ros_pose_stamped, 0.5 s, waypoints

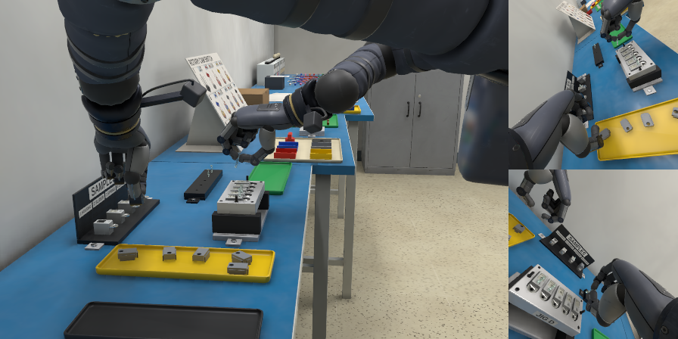R 519 -63 105, 47 -8 -88, 85 32 43, 0, tips 17 37 105, 19 52 107, 6 45 65, -10 41 58, -22 42 52. L 557 167 90, 0 0 -100, -56 83 0, 10, tips 18 -29 107, 17 -65 108, 6 -44 74, -10 -41 66, -21 -39 59. Base. Camera 73 739 331, 44 -86 -26, -89 -45 -1
right_pose: {position: {x: 0.5192, y: -0.0629, z: 0.1053}, orientation: {x: 0.573, y: 0.781, z: 0.110, w: 0.222}}
right_gripper: {position: 0.0000}
right_thumb: {thumb_x: 0.0172, thumb_y: 0.0372, thumb_z: 0.1054}
right_index: {index_x: 0.0191, index_y: 0.0524, index_z: 0.1074}
right_middle: {middle_x: 0.0065, middle_y: 0.0446, middle_z: 0.0648}
right_ring: {ring_x: -0.0099, ring_y: 0.0414, ring_z: 0.0577}
right_little: {little_x: -0.0216, little_y: 0.0415, little_z: 0.0520}
left_pose: {position: {x: 0.5567, y: 0.1668, z: 0.0896}, orientation: {x: -0.294, y: 0.956, z: 0.000, w: 0.000}}
left_gripper: {position: 0.0105}
left_thumb: {thumb_x: 0.0179, thumb_y: -0.0288, thumb_z: 0.1066}
left_index: {index_x: 0.0175, index_y: -0.0649, index_z: 0.1079}
left_middle: {middle_x: 0.0064, middle_y: -0.0436, middle_z: 0.0737}
left_ring: {ring_x: -0.0098, ring_y: -0.0407, ring_z: 0.0659}
left_little: {little_x: -0.0211, little_y: -0.0386, little_z: 0.0594}
base: {forward: 0.0000, left: 0.0000, turn_left: 0.000}

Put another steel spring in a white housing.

right_pose: {position: {x: 0.4875, y: -0.0341, z: 0.0849}, orientation: {x: 0.574, y: 0.766, z: 0.146, w: 0.248}}
right_thumb: {thumb_x: 0.0176, thumb_y: 0.0404, thumb_z: 0.1039}
right_index: {index_x: 0.0190, index_y: 0.0492, index_z: 0.1057}
right_middle: {middle_x: 0.0064, middle_y: 0.0446, middle_z: 0.0647}
right_ring: {ring_x: -0.0104, ring_y: 0.0409, ring_z: 0.0584}
right_little: {little_x: -0.0213, little_y: 0.0415, little_z: 0.0519}
left_pose: {position: {x: 0.5569, y: 0.1667, z: 0.0895}, orientation: {x: -0.294, y: 0.956, z: 0.000, w: 0.000}}
left_gripper: {position: 0.0106}
left_thumb: {thumb_x: 0.0179, thumb_y: -0.0287, thumb_z: 0.1069}
left_index: {index_x: 0.0174, index_y: -0.0646, index_z: 0.1078}
left_middle: {middle_x: 0.0064, middle_y: -0.0441, middle_z: 0.0731}
left_ring: {ring_x: -0.0099, ring_y: -0.0407, ring_z: 0.0661}
left_little: {little_x: -0.0208, little_y: -0.0386, little_z: 0.0594}
